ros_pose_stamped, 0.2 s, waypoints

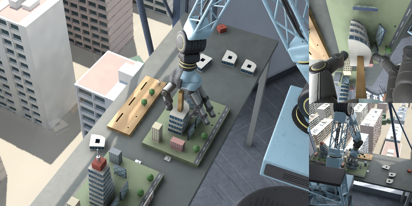R 527 -3 109, -1 27 -96, -100 5 3, 66, tips 0 -46 176, 30 114 166, 0 44 178, -30 114 166. Base. Camera 99 1195 1466, 28 -63 -72, -91 -41 0
pose: {position: {x: 0.5273, y: -0.0033, z: 0.1094}, orientation: {x: -0.681, y: 0.719, z: 0.103, w: 0.090}}
gripper: {position: 0.0664}
thumb: {thumb_x: 0.0000, thumb_y: -0.0460, thumb_z: 0.1760}
index: {index_x: 0.0303, index_y: 0.1140, index_z: 0.1658}
middle: {middle_x: 0.0000, middle_y: 0.0437, middle_z: 0.1780}
ring: {ring_x: -0.0303, ring_y: 0.1142, ring_z: 0.1657}
base: {forward: 0.0000, left: 0.0000, turn_left: 0.000}

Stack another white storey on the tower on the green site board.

pose: {position: {x: 0.5274, y: -0.0032, z: 0.1203}, orientation: {x: -0.681, y: 0.719, z: 0.103, w: 0.090}}
gripper: {position: 0.0674}
thumb: {thumb_x: 0.0000, thumb_y: -0.0470, thumb_z: 0.1760}
index: {index_x: 0.0303, index_y: 0.1240, index_z: 0.1578}
middle: {middle_x: 0.0000, middle_y: 0.0441, middle_z: 0.1781}
ring: {ring_x: -0.0303, ring_y: 0.1242, ring_z: 0.1577}
